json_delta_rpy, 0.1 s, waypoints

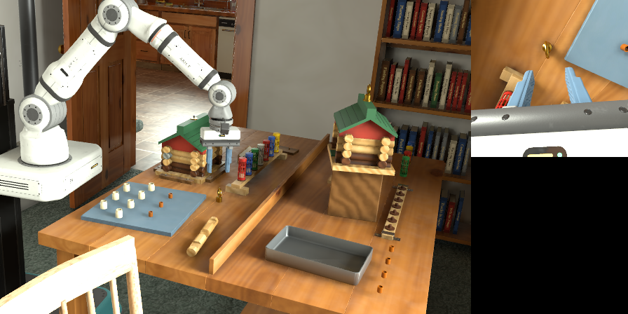R 631 10 99, 1 -2 -100, -89 -46 0, 43. Base. Camera 1019 -1492 654, -21 93 -32, 97 24 6

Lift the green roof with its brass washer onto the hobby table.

{"arm": {"position": {"x": -27.1, "y": 36.8, "z": 35.9}, "rotation": {"roll": -2.5, "pitch": 0.2, "yaw": -6.0}}, "base": {"forward": -0.6, "left": 0.0, "turn_left": 0.0}}
